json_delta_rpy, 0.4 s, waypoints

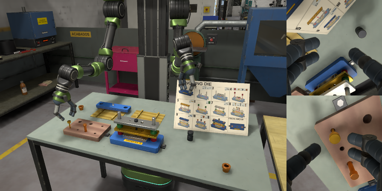R 674 -267 987, -8 4 -100, -92 38 9, 37, tips 0 -28 145, 12 27 147, -12 26 146. L 462 339 1123, 0 0 -100, 77 64 0, 41, tips 0 29 145, 12 -28 146, -12 -29 147. Base. Camera 1504 453 1540, -87 -29 -40, -31 95 -2

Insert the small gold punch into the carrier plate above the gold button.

{"right": {"position": {"x": -0.7, "y": 0.5, "z": -12.1}, "rotation": {"roll": -0.3, "pitch": 0.0, "yaw": 0.0}, "grip": 0.23, "thumb": {"thumb_x": 0.0, "thumb_y": 4.0, "thumb_z": 0.0}, "index": {"index_x": 0.0, "index_y": -5.0, "index_z": 0.0}, "middle": {"middle_x": 0.0, "middle_y": -5.0, "middle_z": 0.0}}, "left": {"position": {"x": 0.0, "y": -0.1, "z": 0.0}, "thumb": {"thumb_x": 0.0, "thumb_y": 0.1, "thumb_z": 0.0}, "index": {"index_x": 0.0, "index_y": 0.3, "index_z": -0.1}, "middle": {"middle_x": 0.0, "middle_y": -0.1, "middle_z": -0.1}}, "base": {"forward": 0.2, "left": -0.1, "turn_left": 0.0}}
